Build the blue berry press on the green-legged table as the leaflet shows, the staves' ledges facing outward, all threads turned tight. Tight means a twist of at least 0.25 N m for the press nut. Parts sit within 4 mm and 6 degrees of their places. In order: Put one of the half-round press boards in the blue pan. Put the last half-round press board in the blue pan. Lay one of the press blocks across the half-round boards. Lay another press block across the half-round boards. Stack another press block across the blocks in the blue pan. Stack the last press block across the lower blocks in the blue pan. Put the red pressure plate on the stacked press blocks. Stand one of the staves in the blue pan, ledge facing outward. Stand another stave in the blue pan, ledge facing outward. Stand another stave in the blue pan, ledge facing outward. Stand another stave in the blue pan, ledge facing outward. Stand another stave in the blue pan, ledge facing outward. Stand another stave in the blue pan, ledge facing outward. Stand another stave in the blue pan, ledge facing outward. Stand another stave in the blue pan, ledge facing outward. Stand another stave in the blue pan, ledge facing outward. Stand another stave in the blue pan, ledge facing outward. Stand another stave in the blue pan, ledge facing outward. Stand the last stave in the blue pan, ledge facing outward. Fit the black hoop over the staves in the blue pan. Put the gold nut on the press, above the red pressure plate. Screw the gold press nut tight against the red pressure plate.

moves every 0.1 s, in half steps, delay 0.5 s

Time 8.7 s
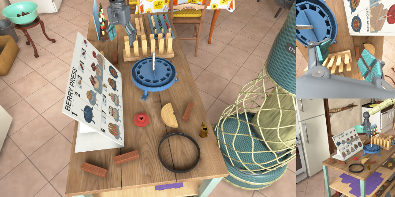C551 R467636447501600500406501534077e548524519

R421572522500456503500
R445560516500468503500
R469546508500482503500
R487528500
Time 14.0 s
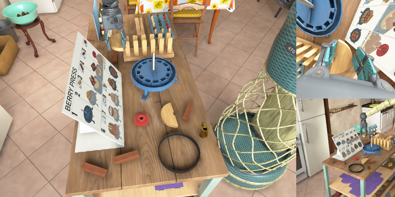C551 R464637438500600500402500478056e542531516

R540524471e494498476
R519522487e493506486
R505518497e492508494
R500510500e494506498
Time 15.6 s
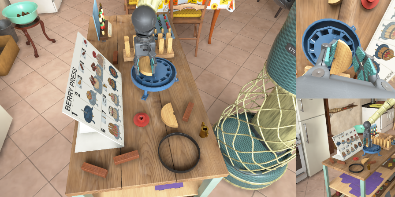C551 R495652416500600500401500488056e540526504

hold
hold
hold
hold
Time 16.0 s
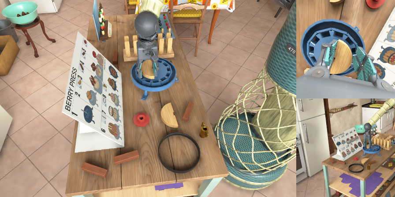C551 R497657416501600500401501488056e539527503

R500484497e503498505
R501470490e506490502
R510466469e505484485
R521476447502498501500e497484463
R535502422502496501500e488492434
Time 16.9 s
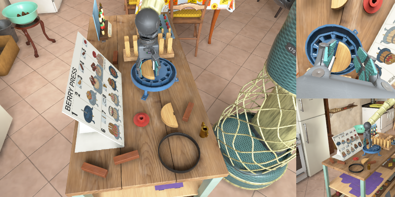C551 R499652412501600500401501488063e540526502

R548538397e486518396
R545536401498496499500
R541536414
R529534441497498500500
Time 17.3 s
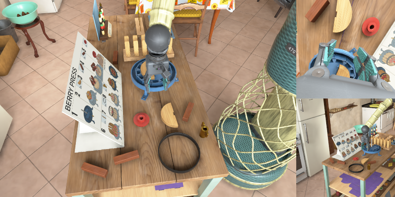C551 R508658392500600501401501486063e536525484

R517532467
R505524488
R500516497
R500510500
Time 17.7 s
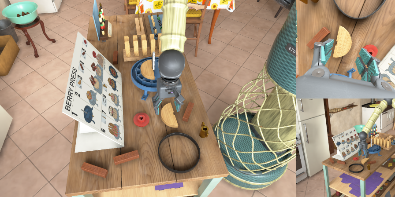C551 R518666370501600501401501483076e533528461

R502506501e496506502
Re497504503
hold
hold
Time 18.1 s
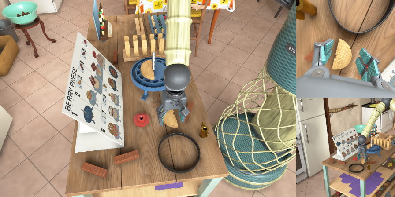C551 R521672364500600500402500482076e532532451

hold
R499506502
R496514505
R497518503
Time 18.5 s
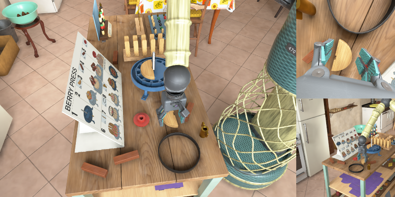C551 R521673364500600500402500482076e531533451

R499516502
R500512500
R500508500
R500504500
hold
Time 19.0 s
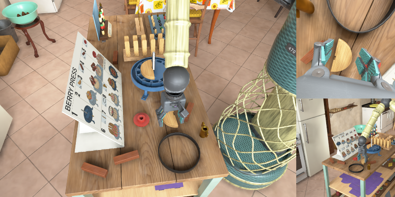C551 R520675365500600500402500482076e531534450

R500500500500500500471
hold
hold
hold
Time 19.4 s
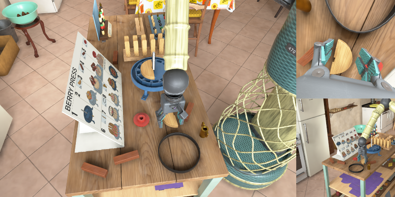C551 R520678365500600500402500482076e530535449

hold
hold
R500482500e503492508
R503462503500506500500e509478518
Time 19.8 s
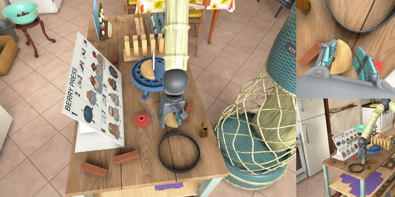C551 R520678365500600500402500482056e530535449

R512436520500526500500e522450529
R520422541500548500500e537424537
R528434560500572500500e547414535
R534458574500590500500e553416524
R538476579501598498500e558420512
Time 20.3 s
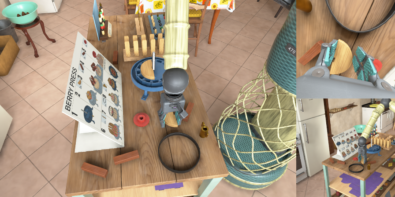C551 R520675365500600500401500483056e531535450

R536480581501600498500e560422504
R536482581501600498500e564426496
R533482581501598498500e566430490
R529482580501598498500e566436488
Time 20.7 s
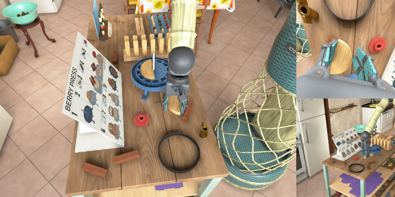C551 R525662375499600499403500525056e538520457

R525482579500600500500e564440486
R520484578500600500500e561448487
R515482578501598498500e556456493
R502482578501598498500e548466499
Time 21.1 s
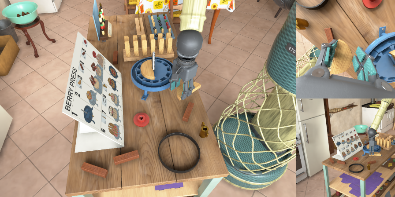C551 R533658392500600500446500584056e551503458

R489482577500598500500e539472504
R466484574500596500500
R443484570501594498500
R420486560501586498500
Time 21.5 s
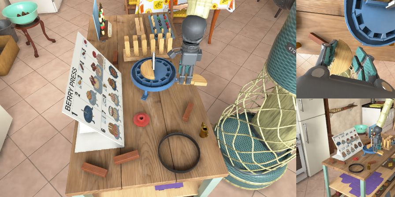C551 R538654409499600500517501599056e565490456

R409486551500574500500e487510510
R424494537502556501500e483512504
R451504524502536501500e483514496
R475510510502516501500
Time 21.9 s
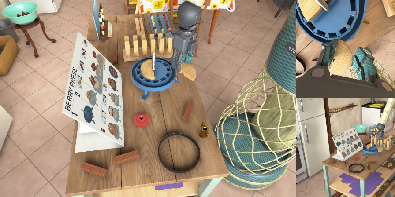C551 R534650425500600500579500562056e573484457

R492512501500504503500
R501512498
R503508500500500500500
hold
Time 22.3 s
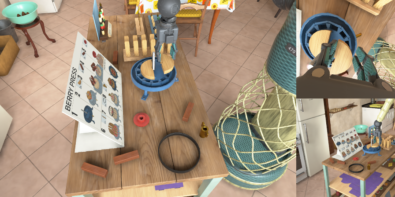C551 R517649435501600500599499516056e571485460

hold
hold
R497508500
R496518502
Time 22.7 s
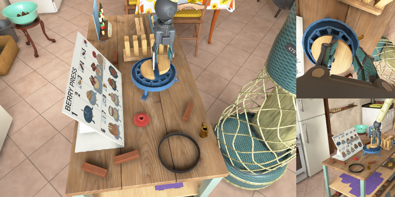C551 R515651436500600501599500511056e568487458

R494524500498500499500
R494524500
R499520502
R500514500500500500510
R501506498500500500506
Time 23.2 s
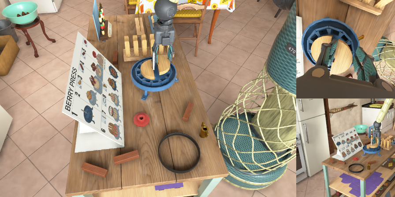C551 R515652436500600501599500511056e567488458

R500502500
R500500500
R500500500499500502500
R501498498499500510500
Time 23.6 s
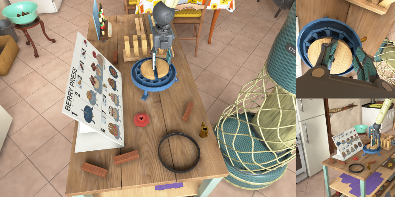C551 R514657437501600500599499511056e563492457

R503496500499500520500
R508494499496500526500
R507492498495500527500
R497494500497500519500
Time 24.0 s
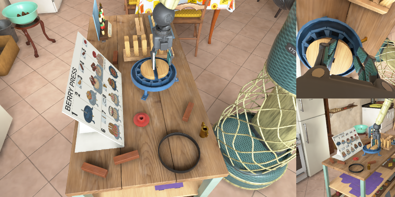C551 R514658437501600500599499511062e562492457

R487498500
R484502497
R486502498
R493500499
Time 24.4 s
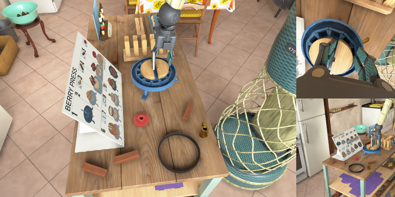C551 R514658437489599498599512511062e566490452

hold
hold
R503484503502500501500
R506462505
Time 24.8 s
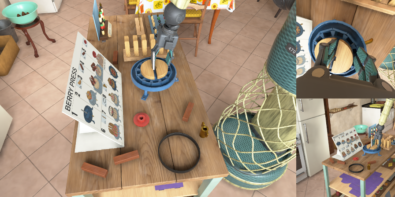C551 R512657436480598497597520511062e568489449

R508430506
R508402506e575444551
R508384499500496500500e590440558
R510390485501492498500
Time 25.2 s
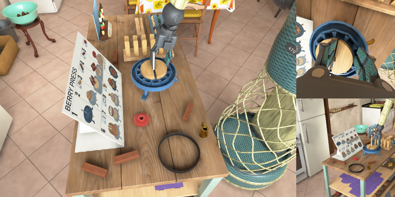C551 R512657436481598497597520511062e567489449

R524438450501476496500
R540496416502460491500
R545542401503454490500
R546562400503452490540e443532465
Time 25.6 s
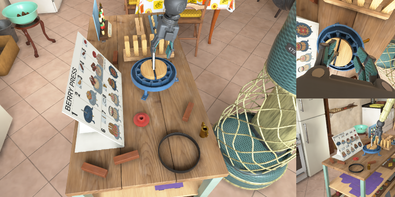C551 R513644438480598498597520511062e579481454

R547568401505452491540e438538458
R549568402505452491540e442542445
R549570402505452491540e446546433
R549570400504452493540e450548426
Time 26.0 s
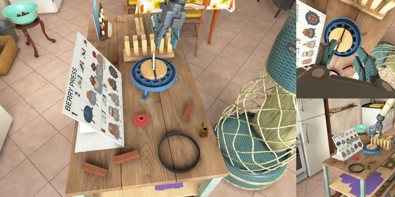C551 R518630428483598495594518528062e590474460

R547570401505452494540e455552420
R546570405505454494500e461556417
R542578417505460494500e463562414
R533584436504468495500e466564416
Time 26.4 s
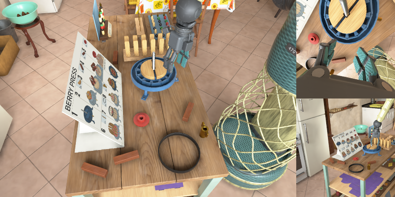C551 R527643408491600495580510559062e579481449

R521574463501482498500e474556435
R509556484500492500500
R503536497
R501522498
